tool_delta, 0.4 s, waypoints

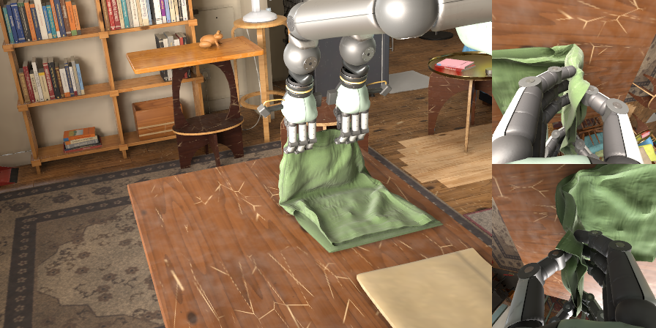R 194 547 1345, -8 96 26, 29 28 -92, 5, tips 0 -10 143, 23 9 145, 0 13 146, -23 8 145. L 71 547 1308, -9 96 26, -28 -27 92, 3, tips 0 9 144, 23 -6 145, 0 -12 147, -23 -6 145. Base. Camera 1509, -3 41 91, 100 8 0

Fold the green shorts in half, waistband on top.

R501550522507500500495t500507497i500498499m500493498r500499499 L499451522493500500497t500493497i500502499m500507498r500502499 B500500500
